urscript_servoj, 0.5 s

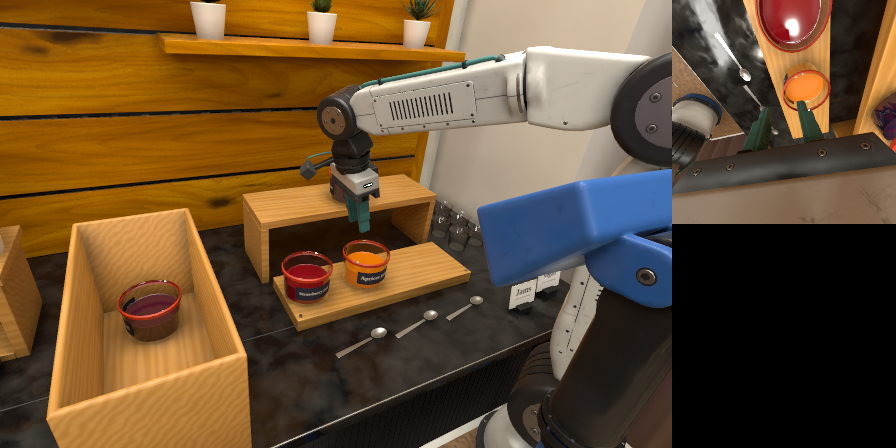R joints -24 -1 109 -12 78 -61, 646 108 222, -1 -22 -98, 100 -3 0, 36. Camera 64 482 586, 77 -42 -48, -45 -89 7
servoj([-0.4258, -0.0251, 1.9053, -0.2012, 1.3645, -1.0603])
rq_move(172)

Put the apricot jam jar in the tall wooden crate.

servoj([-0.3126, -0.0314, 2.0806, -0.2306, 1.1794, -1.1275])
